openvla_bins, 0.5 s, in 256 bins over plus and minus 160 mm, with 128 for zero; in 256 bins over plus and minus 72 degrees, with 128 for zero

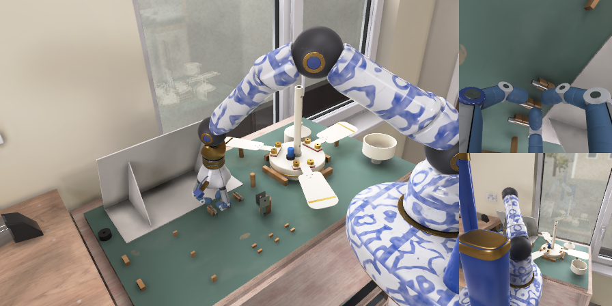R -42 146 1021, 0 80 60, -59 -49 65, 20, tips 0 -19 132, 14 8 132, -15 9 131. Base. Camera 733, -8 -85 -52

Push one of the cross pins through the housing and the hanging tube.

128 132 130 128 128 128 40 128 127 129 130 129 129 127 129 130 128 128 128
